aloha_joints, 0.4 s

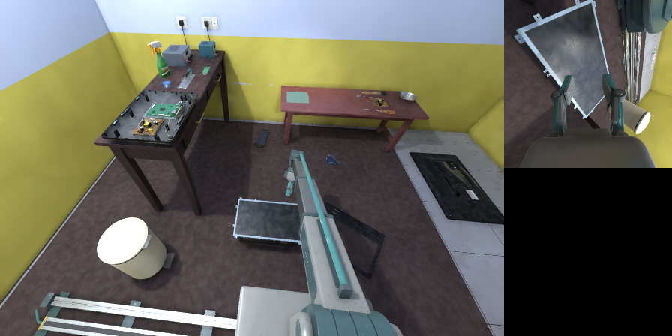R joints 0 67 239 204 6 -105 -72, 747 19 391, -60 10 -79, -74 29 60, 49. Torso joints 428. Base. Head 6 49. Camera 33 178 1415, 66 7 -75, 10 -100 0
[0.003, 1.177, 0.239, 0.204, 0.098, -1.825, -1.251, 0.51, 0.428, 0.000, 0.000, 0.000, 0.099, 0.852]

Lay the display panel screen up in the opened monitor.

[-0.120, 1.110, 0.280, 0.246, 0.105, -1.870, -1.418, 0.51, 0.428, 0.000, 0.000, 0.000, 0.098, 0.853]
